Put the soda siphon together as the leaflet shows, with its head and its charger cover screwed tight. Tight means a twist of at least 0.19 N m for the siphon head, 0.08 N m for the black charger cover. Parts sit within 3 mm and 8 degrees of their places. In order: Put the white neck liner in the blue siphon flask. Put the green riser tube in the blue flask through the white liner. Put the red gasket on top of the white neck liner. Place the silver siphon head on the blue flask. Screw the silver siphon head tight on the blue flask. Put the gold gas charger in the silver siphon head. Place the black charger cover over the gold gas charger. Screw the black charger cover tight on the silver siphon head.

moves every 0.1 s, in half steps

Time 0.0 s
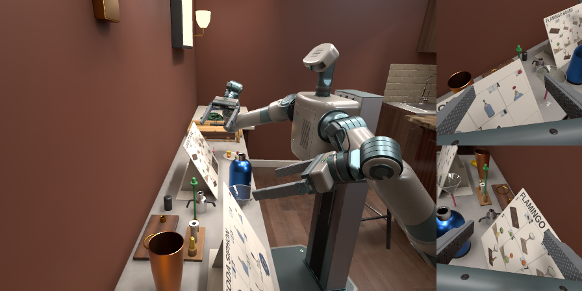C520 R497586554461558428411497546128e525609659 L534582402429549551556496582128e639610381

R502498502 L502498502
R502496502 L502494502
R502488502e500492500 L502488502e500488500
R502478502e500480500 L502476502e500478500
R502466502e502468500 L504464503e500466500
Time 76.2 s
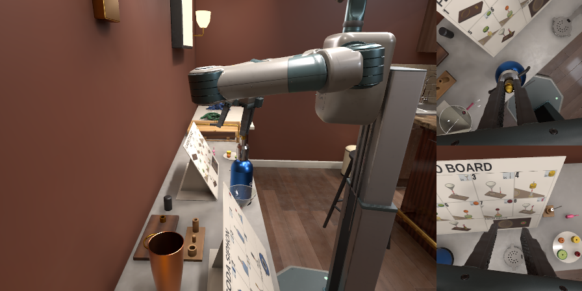C520 R504593583467594507523500597043e573522648 L529583514486598510560500580016e495523435

L501498496500500500519
hold
hold
hold
L502494498
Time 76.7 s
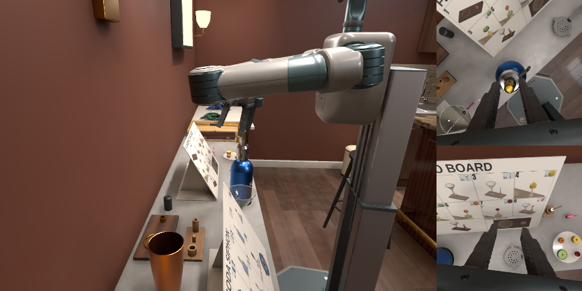C520 R504593583467594507523500597043e573522648 L529583514486599510560500580035e495523435

L502472498
L497448494500500500529
L475428476500506500500
L448428453496510499500
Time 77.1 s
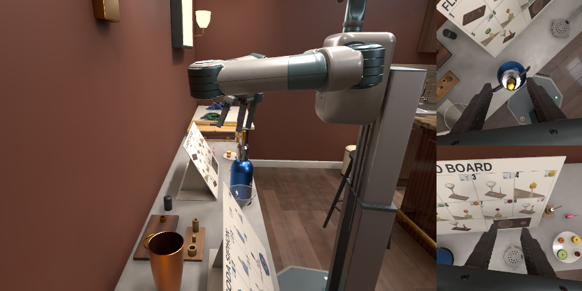C520 R504593583467594507523501597043e573522648 L528576513486599510560501580064e494518433

L419446436496514499500
L401470427494516499500e513474388
Re498502498 L390488427494516499500e518484391
L388496428494516499500
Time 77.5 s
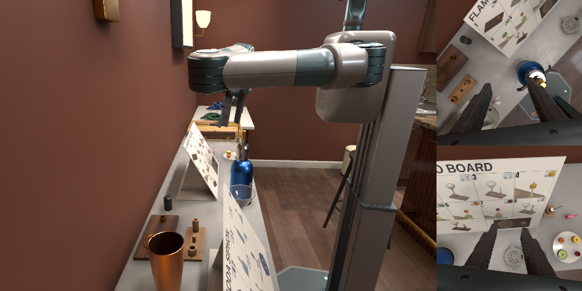C520 R504592583467594507523500597043e573521648 L512569502488599508567502574064e496512416

L387508432494518499500
L386514436494518499500
L388534446493518497500
L394556455493518497500
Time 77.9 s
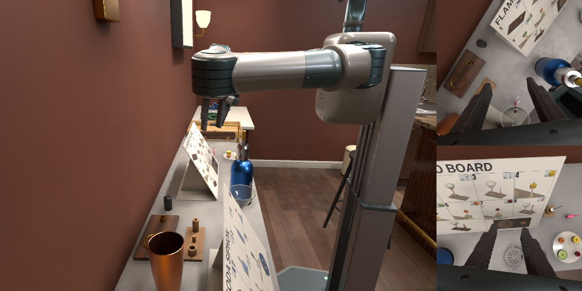C520 R504593583467594507523500597043e573522648 L492572491490599505575504566064e500513403

L403578470493520497500
L413594484496520499500
L426606498496518499500
L436614508496518499500
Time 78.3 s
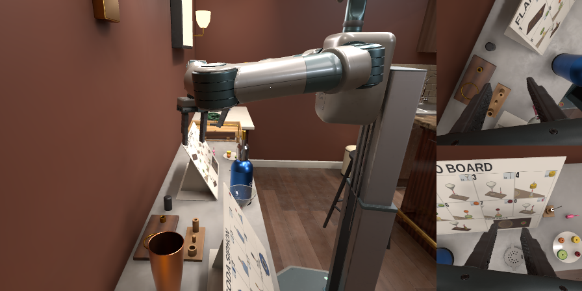C520 R504593583467594507523500597043e573522648 L477587487494600503582503557064e501520402

L441618513496518499500
L446620514498518498500
L446620516498516500500e497554549
L446620516498516500500
